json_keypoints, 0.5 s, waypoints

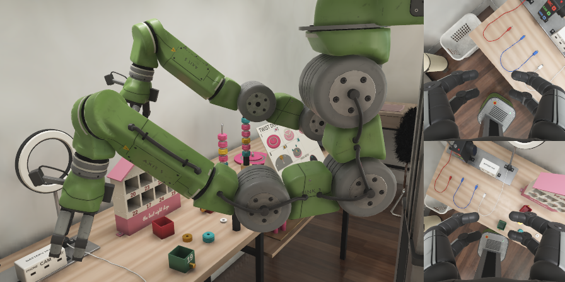R 613 65 423, 30 12 -95, 24 -97 -4, 46, tips 18 -31 130, 18 31 131, -18 31 130, -18 -31 131. L 517 401 307, 29 18 -94, 54 -84 0, 52, tips 18 34 133, 18 -33 133, -18 -34 133, -18 34 133. Base. Camera 41 833 674, 38 -88 -29, -92 -39 -4
{"right": {"points": [577.6, 50.7, 536.3, 605.3, 96.4, 423.9, 621.3, 32.7, 421.1], "thumb": [18.4, -30.8, 130.5], "index": [18.4, 30.9, 130.6], "middle": [-18.4, 30.8, 130.3], "ring": [-18.4, -30.7, 130.7]}, "left": {"points": [482.5, 379.3, 420.2, 536.4, 371.2, 307.4, 497.4, 431.4, 307.2], "thumb": [18.4, 34.4, 133.2], "index": [18.4, -33.3, 132.7], "middle": [-18.4, -33.8, 133.0], "ring": [-18.4, 34.0, 133.3]}, "base": [0.0, 0.0, 0.000]}

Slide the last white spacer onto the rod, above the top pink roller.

{"right": {"points": [543.2, -82.8, 412.5, 574.4, -45.7, 298.0, 560.0, -109.4, 292.2], "index": [18.4, 31.2, 130.5], "middle": [-18.4, 30.9, 130.0], "ring": [-18.4, -30.7, 130.5]}, "left": {"points": [482.4, 378.0, 420.5, 536.3, 370.2, 307.7, 497.3, 430.5, 307.8], "thumb": [18.4, 34.3, 133.2], "index": [18.4, -33.2, 132.7], "middle": [-18.4, -33.6, 132.6], "ring": [-18.4, 34.6, 133.3]}, "base": [0.1, -0.1, 0.000]}
